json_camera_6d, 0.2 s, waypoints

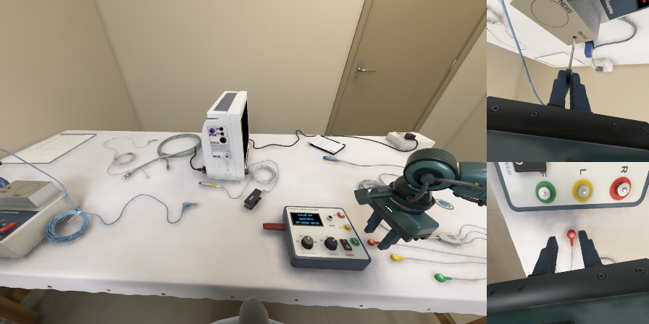R 330 185 414, 0 83 56, -14 -56 82, 33. L -626 15 405, -52 15 84, -77 35 -54, 8. Base. Camera 427, 0 -82 -57
{"right": {"position": [0.330, 0.185, 0.414], "rotation": [-0.991, 0.080, -0.112, -0.137, -0.556, 0.820], "gripper": 0.033}, "left": {"position": [-0.626, 0.015, 0.405], "rotation": [0.370, 0.927, 0.067, -0.767, 0.346, -0.540], "gripper": 0.008}, "base": [0.000, 0.000, 0.000]}

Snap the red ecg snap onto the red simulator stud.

{"right": {"position": [0.330, 0.184, 0.414], "rotation": [-0.991, 0.080, -0.112, -0.137, -0.556, 0.820], "gripper": 0.033}, "left": {"position": [-0.628, 0.018, 0.408], "rotation": [0.370, 0.926, 0.068, -0.767, 0.346, -0.540], "gripper": 0.000}, "base": [0.000, 0.000, 0.000]}
